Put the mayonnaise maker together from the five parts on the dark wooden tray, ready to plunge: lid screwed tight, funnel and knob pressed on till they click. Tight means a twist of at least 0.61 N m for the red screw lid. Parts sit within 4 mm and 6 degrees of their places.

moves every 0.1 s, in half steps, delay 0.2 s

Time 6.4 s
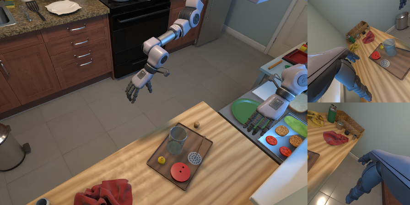C548 R502684430500600500420500439096t515488623i526605624m505606625r484606622l460602603e560618516 L623660378500600500580500561096t515512623i526395624m505394625r484394622l460398603e712575418

hold
L496502499504496503500t500497501i500503501m500504500r500504500l501503501
L488504498511492509500t500493501i499507501m500507500r501507500l501505503
L467512494520484518500t500490501i499510501m500510500r501510500l501507503
L439522494527480525500t500489500i499510500m500511500r501510500l501506503
L409532500530476530500t500490500i499510500m500511500r501511500l501505502
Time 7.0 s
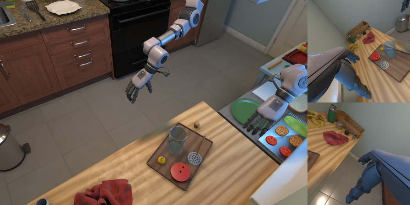C548 R502684430500600500420500439096t515488623i526605624m505606625r484606622l460602603e560618516 L621660378496600505577500564092t515507624i525400626m505399625r484399622l461402605e712579420

L393538500531476534500t500490500i499510500m500511500r501511500l501506502
L391544498531476534500t500489500i499510500m500511500r501511500l502508502
L391548498529474537500t500489500i499510500m500511500r501510500l502509501
L399552499527474537500t500489500i499510500m500511500r501510500l502510501
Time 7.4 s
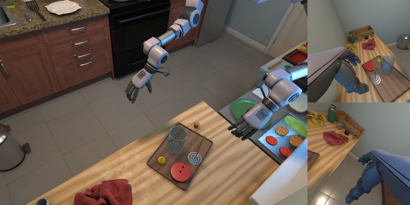C548 R502684430500600500420500439096t515488623i526605624m505606625r484606622l460602603e560618516 L605666378475594522567500574069t515496624i524412626m505411625r485411622l463409608e699609433

L417556499523476535500t500490500i499511500m500511500r501511500l502510500
L443550497518478528500t500491500i499505500m500505500r500505500l502510500
L470542500513484521500t500498500i500505500m500504500r500505500l501505500
L490526499506490511500t500497500l501504500
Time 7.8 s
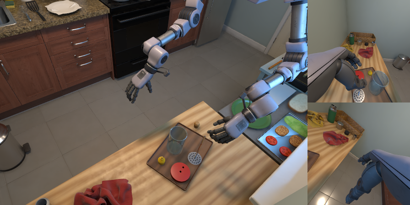C548 R502684430500600500420500439096t515488623i526605624m505606625r484606622l460602603e560618516 L581677378445576533552500586039t515481624i523427626m505427625r487426622l466423609e677625441

Lt500496499i500505499m500503499r500502500
Lt501483496i499510498m500506499
L502500500500500500500t500499500i500501500m500501500
Lt500504501i500496501m500498501
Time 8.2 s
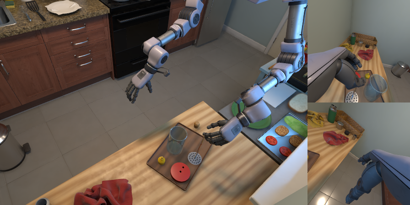C548 R502684430500600500420500439096t515488623i526605624m505606625r484606622l460602603e560618516 L578681378437571533546500589029t515476624i522431625m505430625r487429622l467428609e672628443

hold
Li500497500
L500512500
L500528500
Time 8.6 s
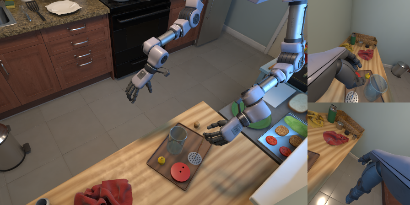C548 R502684430500600500420500439096t515488623i526605624m505606625r484606622l460602603e560618516 L578681378437571533546500589031t515476624i523430626m505430626r487429622l467428609e672628443

L500546500
L500562500
L500558500
L500544500
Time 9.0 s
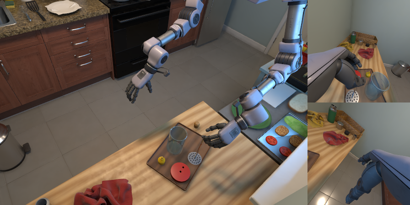C548 R502684430500600500420500439096t515488623i526605624m505606625r484606622l460602603e560618516 L578688378437571533547500589031t515476624i523429625m505430626r487429622l467428609e670628443

L500526500
hold
hold
Lm500501500r500501500
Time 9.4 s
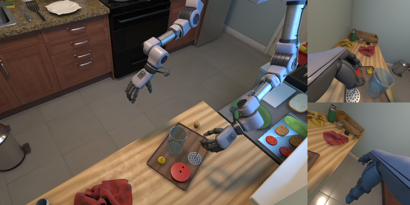C548 R502684430500600500420500439096t515488623i526605624m505606625r484606622l460602603e560618516 L578696378437571533546500589031t515476624i523429625m505430626r487429622l467428609e665629443

Lt500496500i500504500m500504500r500504500l501504500
Lt500495500i500505500m500506500r500505500l501505500
Li500505500m500506500r500505500l501505500
Lt500496500i500505500m500506500r500505500l501505500
Lt500496500i500505500m500506500r500505500l501505500
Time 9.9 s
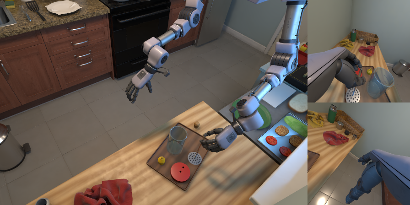C548 R502684430500600500420500439096t515488623i526605624m505606625r484606622l460602603e560618516 L578696378437571533546500589028t515475624i522431625m505432626r487432622l467430609e665629443

Li499505500m500506500r500505500l501505500
Lt499496500i499505500m500506500r500505500l501505500
Lt499496500i499506500m500506500r500505500l501505500
Lt500496500i499506500m500506500r500505500l501505500
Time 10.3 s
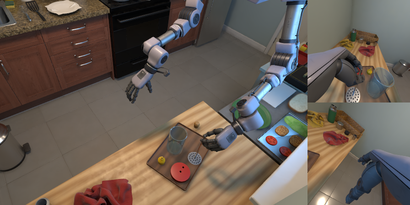C548 R502684430500600500420500439096t515488623i526605624m505606625r484606622l460602603e560618516 L578696378437571533546500589014t516469624i522439626m505441626r488439622l469438609e665629443

Lt500496500i499506499m500505499r500506500l501505500
Lt500499500m500502499r501506500l501506500
Lt501494498m500502498r501506500l501506500
Lt501488496i500504498m500503498
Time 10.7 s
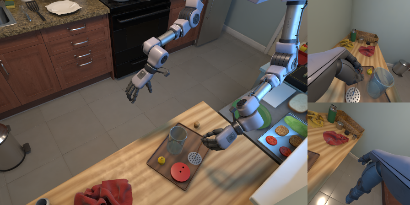C548 R502684430500600500420500439096t515488623i526605624m505606625r484606622l460602603e560618516 L578696378437571533546500589005t515466625i521445626m505446626r488444622l470443609e665629443

Lt502485495i500505498m500504498
Lt501491497i500503498
Li500504498m500505498r500501500l500501500
hold
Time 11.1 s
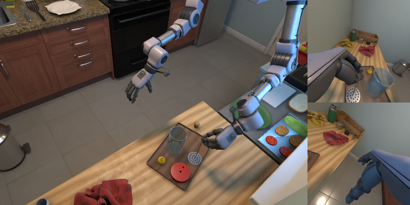C548 R502684430500600500420500439096t515488623i526605624m505606625r484606622l460602603e560618516 L578696378438571533546500589002t515463624i521447625m505446626r489451622l471449609e665629443

Li500504499
hold
hold
hold
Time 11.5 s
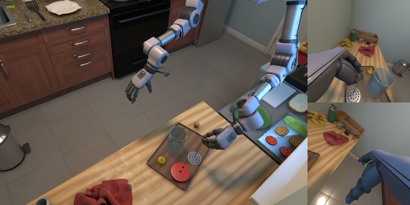C548 R502684430500600500420500439096t515488623i526605624m505606625r484606622l460602603e560618516 L578696378438571533546500589002t515464624i521447624m505446625r489452622l471450609e665629443

L502498498
L502494498
L500486500
L498478500
L500464502
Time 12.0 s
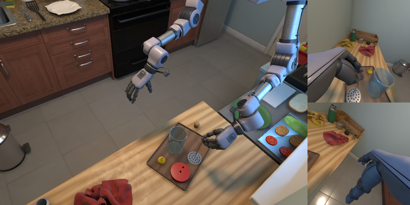C548 R502684430500600500420500439096t515488623i526605624m505606625r484606622l460602603e560618516 L578696378438571533546500589002t515464624i521447625m505446626r489452622l471450609e665629443

L502446500
L500428502500502500500t501490497i500505498
L497416504t501489497i500506498m500505498
L493402509500504502500t501487496m500506498
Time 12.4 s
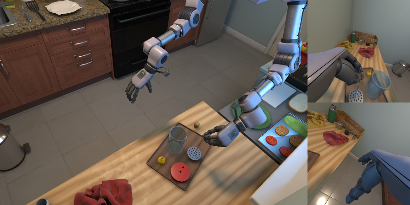C548 R502684430500600500420500439096t515488623i526605624m505606625r484606622l460602603e560618516 L578689378438571533546500589002t515463624i521447625m505446626r489452622l471450609e669629444

L485396512500506502500
L474400515500508500500m500506497
L458412521500508500500
L445430527500510502500
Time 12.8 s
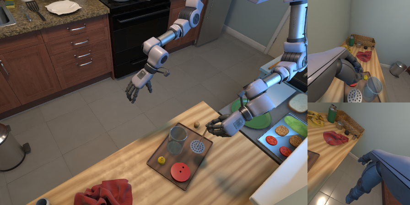C548 R502684430500600500420500439096t515488623i526605624m505606625r484606622l460602603e560618516 L578673379438571534548500588001t515463624i521447625m505446626r489452622l471450609e676626442

L434450533502512502500
L428470534502512502500
L427486532500512500500
L439498528500510500500
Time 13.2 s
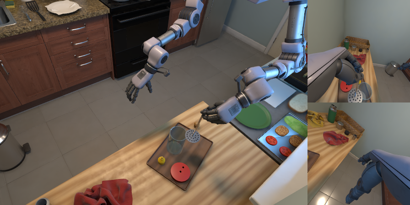C548 R502684430500600500420500439096t515488623i526605624m505606625r484606622l460602603e560618516 L567655385441571538554500584001t515463624i521447625m505446626r489452622l471450609e670628442

L450502521500508500500
L467506512500506500500
L481504507
hold
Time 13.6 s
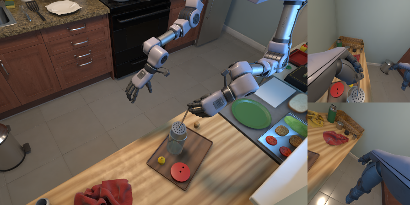C548 R502684430500600500420500439096t515488623i526605624m505606625r484606622l460602603e560618516 L554654391443571543560500580001t514463624i521447625m505446626r489452622l471450609e655631446

L498500500
hold
hold
hold
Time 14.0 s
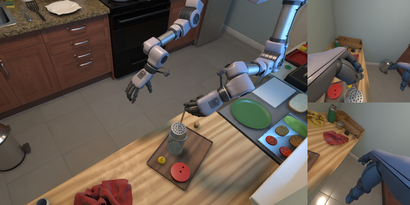C548 R502684430500600500420500439096t515488623i526605624m505606625r484606622l460602603e560618516 L552655392444571543561500579001t514463624i521447625m505446626r489452622l471450609e652632447

L501500496
L503500492
L504500485
L504502483
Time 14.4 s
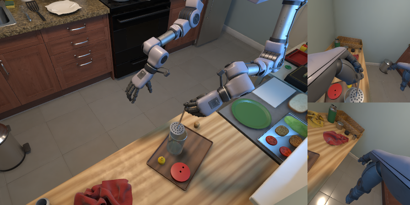C548 R502684430500600500420500439096t515488623i526605624m505606625r484606622l460602603e560618516 L551655392444571543561500579001t514463624i521447625m505446626r489452622l471450609e652632447

L504504483
L504506485
L503514492
L501524496
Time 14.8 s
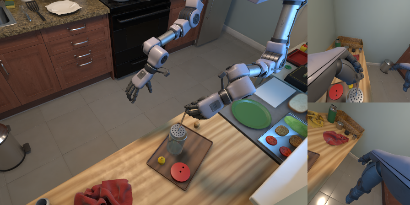C548 R502684430500600500420500439096t515488623i526605624m505606625r484606622l460602603e560618516 L552655389444571543561500579001t514463624i521447625m505446626r489452622l471450609e653631444

L500534500
L500540500
L500560500
L500576500
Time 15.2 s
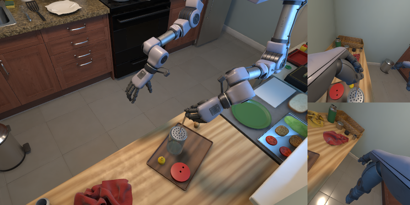C548 R502684430500600500420500439096t515488623i526605624m505606625r484606622l460602603e560618516 L553660388444571543561500579001t514463624i521447625m505446626r489452622l471450609e652631444

L500588500
L500588498
L500584500
L500576500
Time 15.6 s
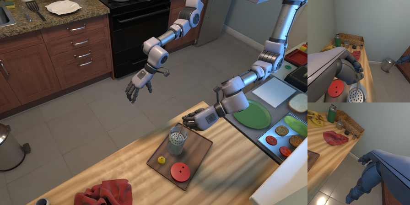C548 R502684430500600500420500439096t515488623i526605624m505606625r484606622l460602603e560618516 L553675388444571544561500579001t514463624i521447625m505446626r489452622l471450609e650631446

L502554500
L502534498
L500522498
L500518498
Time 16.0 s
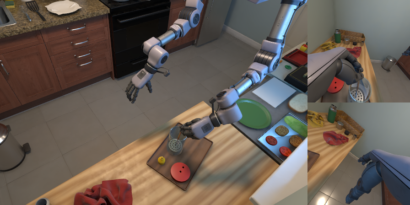C548 R502684430500600500420500439096t515488623i526605624m505606625r484606622l460602603e560618516 L553690388444570544561500579001t514463624i521447625m505446626r489452622l471450609e645631444

L500510500
hold
hold
hold
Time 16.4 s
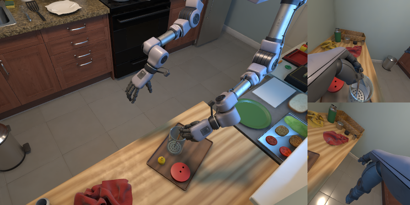C548 R502684430500600500420500439096t515488623i526605624m505606625r484606622l460602603e560618516 L552694387444571543561500579001t515463624i521447625m505446626r489452622l471450609e643630444

L500504502t502489496m500507497
Lt501498500i501494501m500501499r500499500
Lt499522504i504461501m500477503r499484503l499494501
Lt497549498i507433489m500443496r496454501l494472502
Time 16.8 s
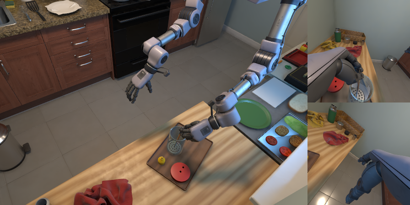C548 R502684430500600500420500439096t515488623i526605624m505606625r484606622l460602603e560618516 L552694387444571543561500579001t515463624i521447625m505447626r489452622l471450609e643630444

Lt500564487i507436481m500430484r493431488l488444490
Lt502549483m500446478r494435478l487440478
Lt502530483r496461480l490457474
Lt500515489i501492494l496480483
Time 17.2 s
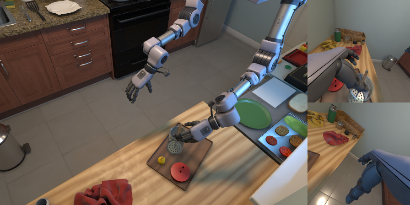C548 R502684430500600500420500439096t515488623i526605624m505606625r484606622l460602603e560618516 L553694388444571543561500579096t514507624i527386618m505395623r485408623l465421611e643630444

Lm500496497r499495495l498493492
Lm500498498l499495494
L500498500t500501499i500499499m500499499
L500484500
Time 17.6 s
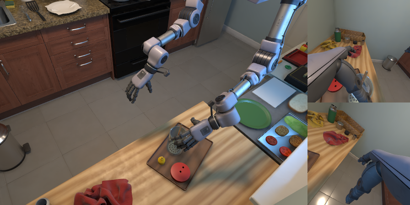C548 R502684430500600500420500439096t515488623i526605624m505606625r484606622l460602603e560618516 L552694388444571543561500579096t515537608i529369606m505368606r481369603l456378585e643630444

L502470500500498500500
L502454500497490494500
L504444498492476487500
L505448491489462479500
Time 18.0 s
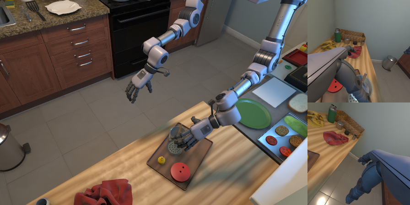C548 R502684430500600500420500439096t515488623i526605624m505606625r484606622l460602603e560618516 L552691388444571543561500579096t515537607i529368605m505366605r481367602l455375582e644631445

L508464485487452474500
L509470479486444470500
L511474472489436463500
L512478466492430457500
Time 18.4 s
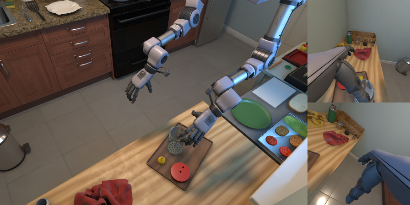C548 R502684430500600500420500439096t515488623i526605624m505606625r484606622l460602603e560618516 L554683386445579528545499590096t515537607i529368605m505366605r481367602l455375582e644634456

L511482460498426454500
L511486456502422453500
L511488458508424455500
L509490463514428456500
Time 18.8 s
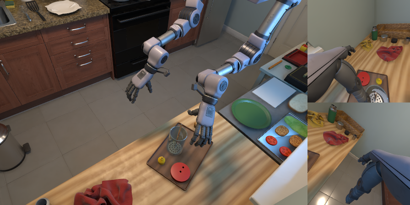C548 R502684430500600500420500439096t515488623i526605624m505606625r484606622l460602603e560618516 L558678378466594499493498600096t515537607i529368605m505366605r481367602l455375582e629632462

L505492475514446466500
L502494486511462478500
L503498496507480489500
hold
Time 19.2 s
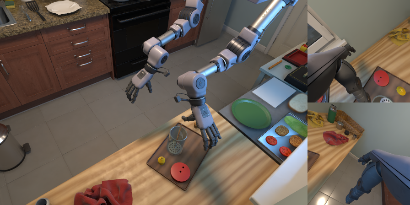C548 R502684430500600500420500439096t515488623i526605624m505606625r484606622l460602603e560618516 L560676370495600497447499585096t515537607i529368605m505366605r481367602l455375582e609621449

hold
hold
L498500500
R494500503498502502500
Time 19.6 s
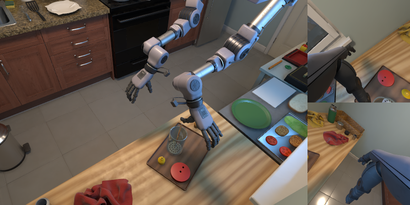C548 R502684430500600500420500439096t515488623i526605624m505606625r484606622l460602603e560618516 L561676369499600500439500580096t515537607i529368605m505366605r481367602l455375582e605617446

R485502512497506506500
R471506524494512513500
R456506536490518519500
R445504545487522526500
R439498556482522535500
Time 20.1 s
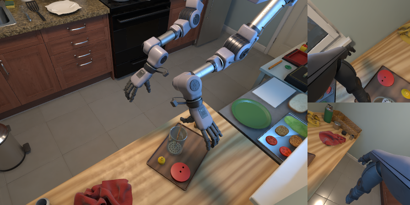C548 R498684432495600498418495443096t515488623i526605624m505606625r484606622l460602603e561620518 L561676370499600500439500580096t515537607i529368605m505366605r481367602l455375582e605617446

R434490567477520541500
R431474577472518546500
R433452577468512548500
R437426571462500553500
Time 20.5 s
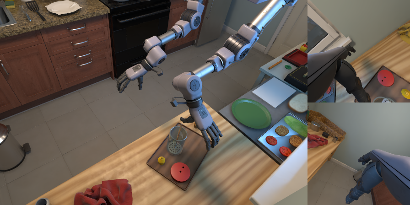C548 R485683443472595488415469458096t515488623i526605624m505606625r484606622l460602603e565626526 L561676369499600500440500580096t515537607i529368605m505366605r481367602l455375582e605617446

R443400558461486557500
R455374544459470558500
R476362529464456551500e489512568
R501366522473442544500e479508569 L500500500
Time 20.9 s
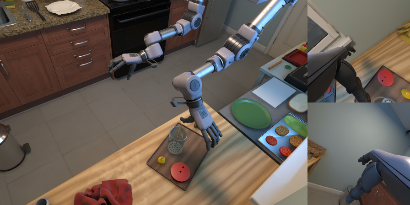C548 R471668457440573466433432472096t515488623i526605624m505606625r484606622l460602603e569632541 L561676370499600500440500580096t515537607i529368605m505366605r481367602l455375582e605617446

R529380520486432534500
R553410523503426522500
R565444532519428508500
R567476548534436498500
